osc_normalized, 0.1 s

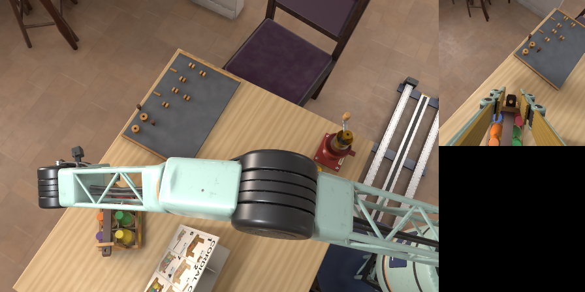R 1025 290 201, 18 -26 -95, -82 -57 0, 34. Base. Camera 585 357 1276, 17 -28 -94, -86 -51 0

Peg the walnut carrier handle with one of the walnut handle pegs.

[0.000, 0.000, 0.050, 0.000, 0.000, 0.000, 0.61, 0.000, 0.000, 0.000]
